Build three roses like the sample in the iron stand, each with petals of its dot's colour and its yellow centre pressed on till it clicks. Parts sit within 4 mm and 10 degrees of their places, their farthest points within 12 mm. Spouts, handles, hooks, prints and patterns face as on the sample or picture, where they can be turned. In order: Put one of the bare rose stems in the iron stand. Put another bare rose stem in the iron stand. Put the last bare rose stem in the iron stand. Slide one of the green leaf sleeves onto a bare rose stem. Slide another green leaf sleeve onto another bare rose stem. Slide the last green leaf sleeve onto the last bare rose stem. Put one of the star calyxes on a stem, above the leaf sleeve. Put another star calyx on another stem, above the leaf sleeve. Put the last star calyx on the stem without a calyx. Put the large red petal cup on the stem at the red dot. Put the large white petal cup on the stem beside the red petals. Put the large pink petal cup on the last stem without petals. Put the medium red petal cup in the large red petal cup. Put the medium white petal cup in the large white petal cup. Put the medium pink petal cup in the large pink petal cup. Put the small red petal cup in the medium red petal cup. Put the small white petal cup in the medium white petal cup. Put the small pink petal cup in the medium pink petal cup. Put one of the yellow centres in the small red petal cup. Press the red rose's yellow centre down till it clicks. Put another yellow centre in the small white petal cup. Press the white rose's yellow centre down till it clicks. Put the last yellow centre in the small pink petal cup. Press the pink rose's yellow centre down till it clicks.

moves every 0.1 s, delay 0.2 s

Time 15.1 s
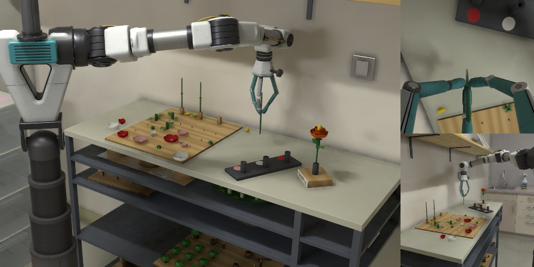C523 R566690761500600500402500482006t500491699i508505699m492505699e518597686

R535497442
R530497449
R525497457
R518498468
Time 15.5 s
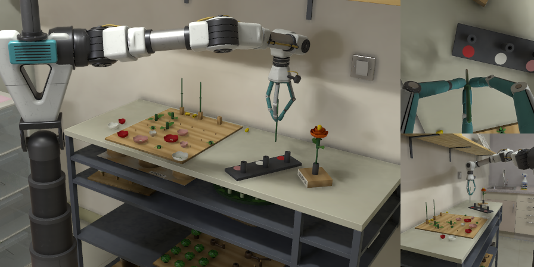C523 R578690742500600500402500482006t500491699i508505699m492505699e517596677

R512498477
R506498487
R502498494
hold
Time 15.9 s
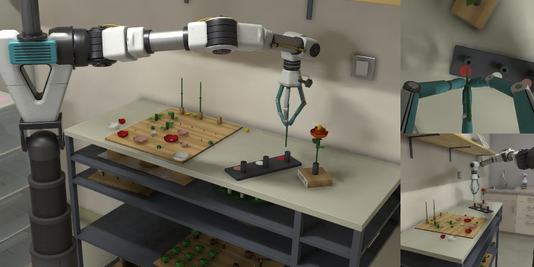C523 R584689732500600500402500482006t500491699i508505699m492505699e516596674

hold
hold
hold
hold
R498499502
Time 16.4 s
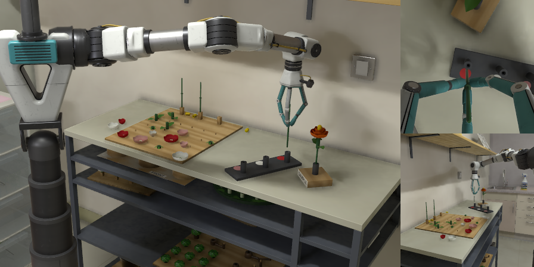C523 R584689732500600500402500482006t500491699i508505699m492505699e516596674

hold
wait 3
R499502495
R500506492
R500507491
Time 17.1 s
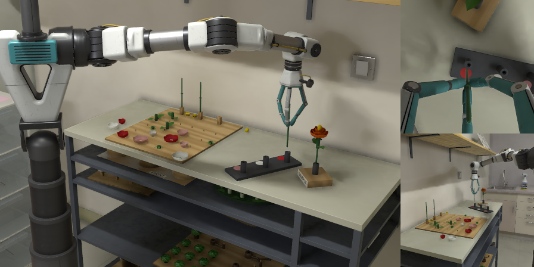C523 R584689733500600500402500482006t500491699i508505699m492505699e516596675

R499506495e502512503
R498505498
R498505500
R498506500
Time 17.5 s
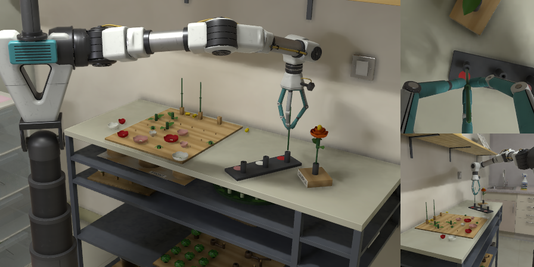C523 R584692730500600500402500482006t500491699i508505699m492505699e516597673

R498507501
R498509501
R499511501
R499515501
